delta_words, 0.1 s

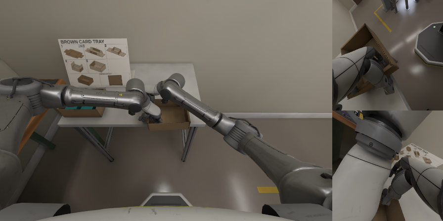R -124 562 491, -31 95 2, -89 -29 35, 26, tips 15 21 122, 17 81 123, 7 47 80, -11 44 71. L -92 618 396, -33 94 1, -94 -33 1, 27, tips 15 -21 122, 17 -81 123, 7 -47 80, -11 -44 72. Base. Head 0 52. Camera 648, 0 79 61, 100 0 0

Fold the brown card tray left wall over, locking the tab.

R down 16 near 1 tipleft 1 open 16t497483503i500501501m500500500r500500500 L right 1 up 13 away 2 ccw 5 tipright 2 open 1t500500500i500500499m500500500r500500500 B500500500
